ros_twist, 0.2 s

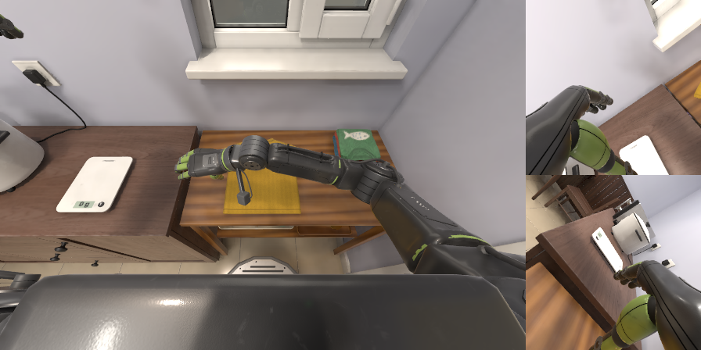R 382 189 132, 29 36 -88, -15 93 33, 96, tips 15 -12 123, 21 106 124, 4 106 125, -13 107 122, -28 104 102. L 406 434 470, 0 0 -100, -100 0 0, 96, tips 15 12 123, 21 -106 124, 4 -106 125, -13 -107 122, -28 -104 102. Base. Head 0 57. Camera 91 3 595, 54 0 -84, 0 -100 0

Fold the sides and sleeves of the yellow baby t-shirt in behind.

right_twist: {linear: {x: -0.098, y: -0.112, z: -0.090}, angular: {x: -0.63, y: 0.59, z: -0.17}}
right_gripper: {position: 0.096}
right_thumb: {thumb_x: 0.000, thumb_y: 0.000, thumb_z: 0.000}
right_index: {index_x: 0.000, index_y: 0.000, index_z: 0.000}
right_middle: {middle_x: 0.000, middle_y: 0.000, middle_z: 0.000}
right_ring: {ring_x: 0.000, ring_y: 0.000, ring_z: 0.000}
right_little: {little_x: 0.000, little_y: 0.000, little_z: 0.000}
left_twist: {linear: {x: 0.000, y: 0.000, z: 0.000}, angular: {x: 0.00, y: 0.00, z: 0.00}}
left_gripper: {position: 0.096}
left_thumb: {thumb_x: 0.000, thumb_y: 0.000, thumb_z: 0.000}
left_index: {index_x: 0.000, index_y: 0.000, index_z: 0.000}
left_middle: {middle_x: 0.000, middle_y: 0.000, middle_z: 0.000}
left_ring: {ring_x: 0.000, ring_y: 0.000, ring_z: 0.000}
left_little: {little_x: 0.000, little_y: 0.000, little_z: 0.000}
cmd_vel: {linear: {x: 0.000, y: 0.000}, angular: {z: 0.00}}
head: {pan: 0.00, tilt: 0.00}
